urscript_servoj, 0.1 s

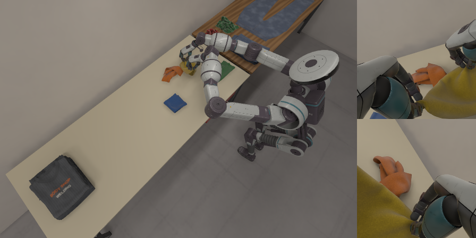R joints 121 -1 -79 29 92 -55 -22, 1043 126 864, 2 3 -100, 68 73 4, 0, tips 22 50 151, 29 71 154, 6 69 153. L joints 136 44 -93 97 59 -88 82, 870 232 977, 3 2 -100, -87 -49 -3, 1, tips 21 -50 151, 29 -71 154, 6 -70 153. Torso joints 296. Base. Camera 270 1105 2178, 27 -33 -90, -74 -68 2
servoj([2.1161, -0.0201, -1.3706, 0.5034, 1.6027, -0.9594, -0.3826]) # right
rq_move(255) # right
set_thumb([0.022, 0.050, 0.151]) # right
set_index([0.029, 0.071, 0.154]) # right
set_middle([0.006, 0.069, 0.153]) # right
servoj([2.3714, 0.7698, -1.6276, 1.6950, 1.0367, -1.5326, 1.4291]) # left
rq_move(254) # left
set_thumb([0.021, -0.050, 0.151]) # left
set_index([0.029, -0.071, 0.154]) # left
set_middle([0.006, -0.070, 0.153]) # left
set_torso([0.296])
set_base([0.000, 0.000, 0.0000])

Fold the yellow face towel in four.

servoj([2.1449, 0.0870, -1.4064, 0.6952, 1.5360, -0.9662, -0.1769]) # right
set_thumb([0.022, 0.055, 0.150]) # right
set_index([0.030, 0.065, 0.152]) # right
set_middle([0.006, 0.068, 0.153]) # right
servoj([2.3821, 0.7687, -1.6106, 1.6903, 1.0543, -1.5179, 1.3734]) # left
rq_move(255) # left
set_thumb([0.022, -0.055, 0.149]) # left
set_index([0.029, -0.065, 0.152]) # left
set_middle([0.006, -0.069, 0.153]) # left
set_base([0.000, 0.000, -0.0002])
